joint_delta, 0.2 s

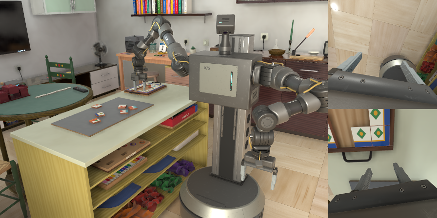R joints 36 142 -101 111 -31 22 54, -41 -687 806, -1 0 -100, -23 97 0, 61. L joints 94 48 -111 108 -72 -3 149, 480 344 686, 0 0 -100, 0 -100 0, 110. Torso joints 551. Base. Camera 1494 593 1375, -77 -54 -34, -56 83 -3

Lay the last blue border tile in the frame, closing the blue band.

R463475581528492485507500
